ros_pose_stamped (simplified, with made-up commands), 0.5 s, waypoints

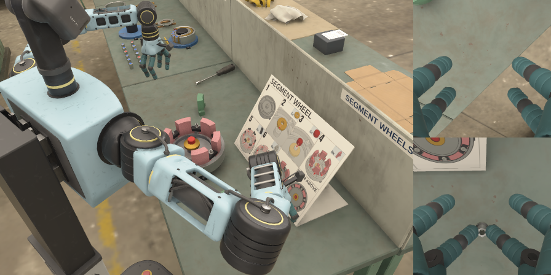R 355 -394 96, 24 -12 -96, -42 -91 0, 52, tips 19 -34 131, 19 34 131, -19 11 131, -19 -11 131. L 514 277 247, 0 0 -100, -98 -19 0, 58, tips 19 37 131, 19 -37 131, -19 -37 131, -19 37 131. Base. Camera -199 -697 919, 53 55 -65, 68 -73 -7
right_pose: {position: {x: 0.3552, y: -0.3935, z: 0.0957}, orientation: {x: 0.968, y: -0.214, z: 0.131, w: 0.031}}
right_gripper: {position: 0.0520}
right_thumb: {thumb_x: 0.0186, thumb_y: -0.0342, thumb_z: 0.1310}
right_index: {index_x: 0.0186, index_y: 0.0341, index_z: 0.1308}
right_middle: {middle_x: -0.0186, middle_y: 0.0111, middle_z: 0.1308}
right_ring: {ring_x: -0.0186, ring_y: -0.0114, ring_z: 0.1308}
left_pose: {position: {x: 0.5140, y: 0.2774, z: 0.2474}, orientation: {x: -0.772, y: 0.636, z: 0.000, w: 0.001}}
left_gripper: {position: 0.0580}
left_thumb: {thumb_x: 0.0186, thumb_y: 0.0370, thumb_z: 0.1310}
left_index: {index_x: 0.0186, index_y: -0.0373, index_z: 0.1311}
left_middle: {middle_x: -0.0186, middle_y: -0.0369, middle_z: 0.1309}
left_ring: {ring_x: -0.0186, ring_y: 0.0365, ring_z: 0.1309}
base: {forward: 0.0000, left: 0.0000, turn_left: 0.000}

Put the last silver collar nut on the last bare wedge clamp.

right_pose: {position: {x: 0.3573, y: -0.2213, z: 0.1347}, orientation: {x: 0.985, y: 0.109, z: 0.129, w: -0.016}}
right_gripper: {position: 0.0523}
right_thumb: {thumb_x: 0.0186, thumb_y: -0.0340, thumb_z: 0.1310}
right_index: {index_x: 0.0186, index_y: 0.0344, index_z: 0.1308}
right_middle: {middle_x: -0.0186, middle_y: 0.0060, middle_z: 0.1288}
right_ring: {ring_x: -0.0186, ring_y: -0.0064, ring_z: 0.1287}
left_pose: {position: {x: 0.5142, y: 0.2773, z: 0.2474}, orientation: {x: -0.772, y: 0.636, z: -0.001, w: 0.001}}
left_gripper: {position: 0.0579}
left_thumb: {thumb_x: 0.0186, thumb_y: 0.0368, thumb_z: 0.1310}
left_index: {index_x: 0.0186, index_y: -0.0371, index_z: 0.1311}
left_middle: {middle_x: -0.0186, middle_y: -0.0377, middle_z: 0.1309}
left_ring: {ring_x: -0.0186, ring_y: 0.0368, ring_z: 0.1305}
base: {forward: 0.0001, left: -0.0002, turn_left: 0.000}
